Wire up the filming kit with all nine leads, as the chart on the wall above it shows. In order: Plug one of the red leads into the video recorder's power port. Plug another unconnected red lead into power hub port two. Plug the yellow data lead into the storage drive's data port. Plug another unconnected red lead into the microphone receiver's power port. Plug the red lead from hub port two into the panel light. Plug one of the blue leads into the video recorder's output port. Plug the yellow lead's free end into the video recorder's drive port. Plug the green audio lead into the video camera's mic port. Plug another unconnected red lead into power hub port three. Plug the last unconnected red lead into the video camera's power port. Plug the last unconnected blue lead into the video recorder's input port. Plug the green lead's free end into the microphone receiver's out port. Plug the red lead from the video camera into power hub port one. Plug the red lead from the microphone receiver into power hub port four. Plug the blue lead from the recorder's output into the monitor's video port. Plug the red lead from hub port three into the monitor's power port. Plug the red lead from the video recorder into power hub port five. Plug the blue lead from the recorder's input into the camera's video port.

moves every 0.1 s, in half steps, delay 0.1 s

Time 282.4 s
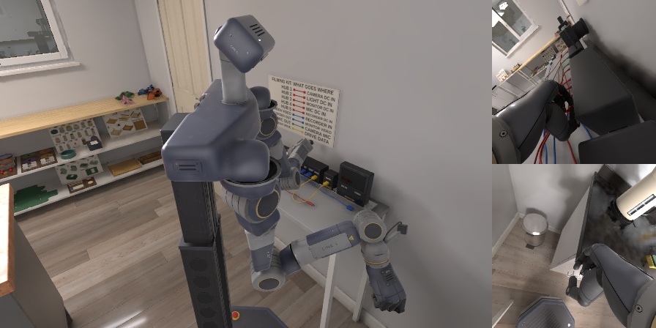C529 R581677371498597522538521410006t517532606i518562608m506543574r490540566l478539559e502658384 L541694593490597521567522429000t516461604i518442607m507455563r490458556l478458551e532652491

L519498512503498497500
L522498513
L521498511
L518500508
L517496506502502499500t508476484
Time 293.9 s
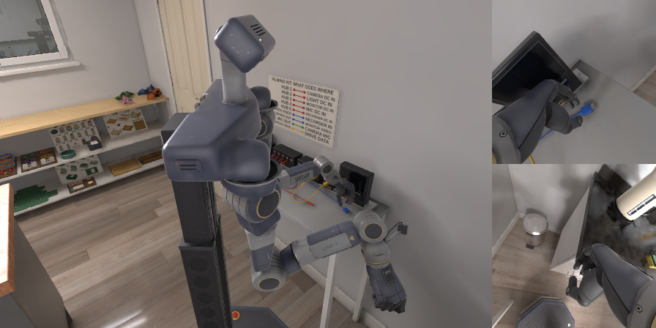C529 R581677371498597522538521410006t517532606i518562608m506543574r490540566l478539559e502658384 L598693500503600492407500463022t515472624i524435626m506434625r490460567l479461560e498658477

L510512488
L507520491
L502524495
L499524498
L497520499
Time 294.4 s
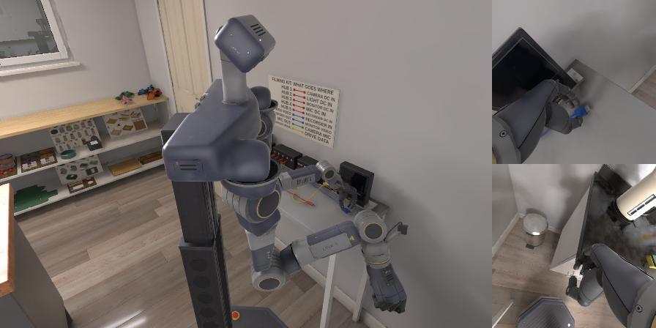C529 R581677371498597522538521410006t517532606i518562608m506543574r490540566l478539559e502658384 L600698498503600493407500464022t515472624i524434626m506434625r490460566l479461560e499659477

L497512499
Lt500495500i500506500m500505500
hold
Lt500495500i500506500m500505500
Lt501494498i500504498m500503498l500500499
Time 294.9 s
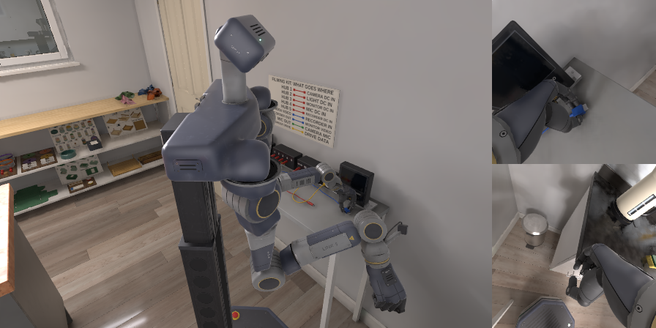C529 R581677371498597522538521410006t517532606i518562608m506543574r490540566l478539559e502657384 L600700498503600493407500464017t514470625i524438626m506437626r490460566l479461560e498658477

Lt502481493i499509496m499508496r500500498l500500498
Lt504470487i497514494m499513493r500500497l501500497
Lt504468486i497516494m499514493r500500497
Lr500500497l501499497
Lt504470487r500500497
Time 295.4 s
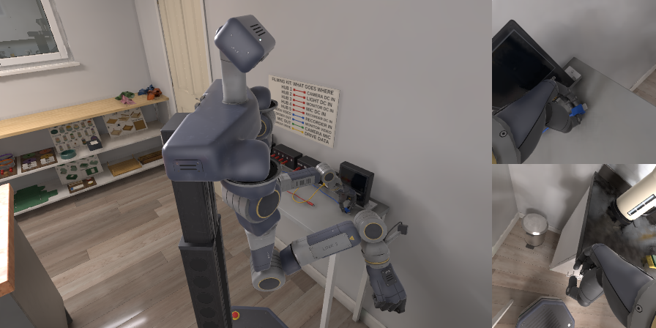C529 R581677371498597522538521410006t517532606i518562608m506543574r490540566l478539559e502658384 L600701498503600493407500464014t515467624i524439625m506438625r490460563l479461557e498659477

Lr500500497l500500498
Lr500500497l500500498
L500492500
L497480499r500499497l500499498
L490458491500498500500
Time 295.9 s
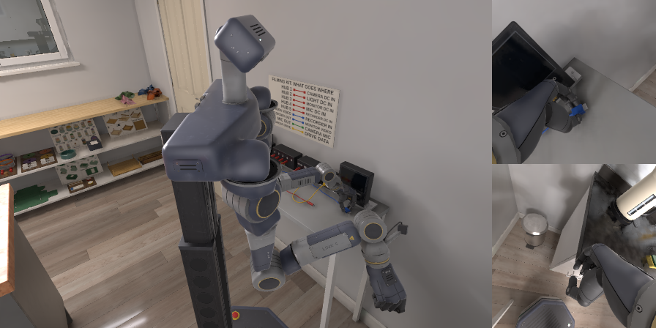C529 R581677371498597522538521410006t517532606i518562608m506543574r490540566l478539559e502658384 L600699498503600493407500464014t515467624i524439625m506438625r490460559l479460553e498659477

L479436478500492500500
L476428475500476500500r499499499l500499499
L484436485500458500500
L493456494500442500500
L499478498500432500500m499514494r500498499l500500499
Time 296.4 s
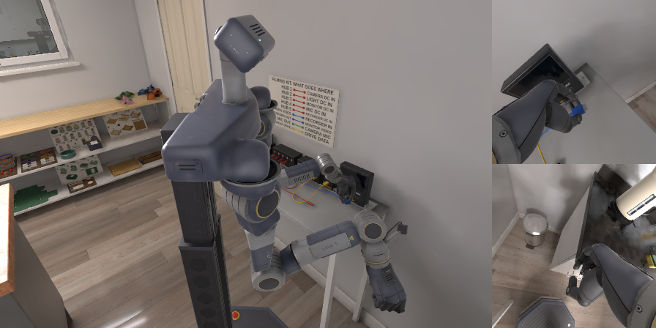C529 R581677371498597522538521410006t517532606i518562608m506543574r490540566l478539559e502658384 L596684494505600494418501443014t515467624i524439625m506438625r490458557l478459552e497658478

L499494498500426500500
L497498499502426499500
L497498497502426499500
L497498497500426500500
L499500496500426500500e566488460
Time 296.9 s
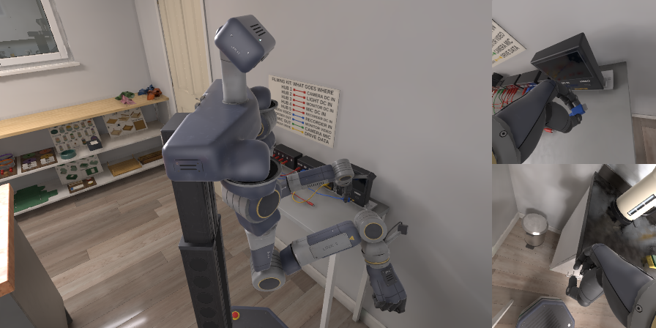C529 R581677371498597522538521410006t517532606i518562608m506543574r490540566l478539559e502658384 L596682494509600499473501404014t515467624i524439625m505438625r490457556l478459551e509658475

L499500496502428499500
L499500496502428499500
L499498498501428502500
L499498498501436502500
L499498498500448500500
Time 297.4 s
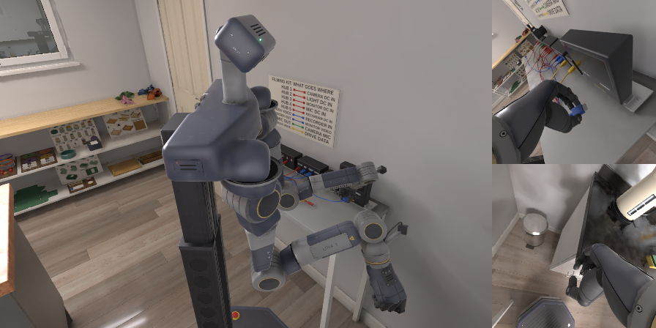C529 R581677371498597522538521410006t517532606i518562608m506543574r490540566l478539559e502657384 L597682493507600505540502408014t514467624i524439625m505438625r490457556l478459551e526654465

L497498499500466500500
L498498501500484500500
hold
hold
hold
hold
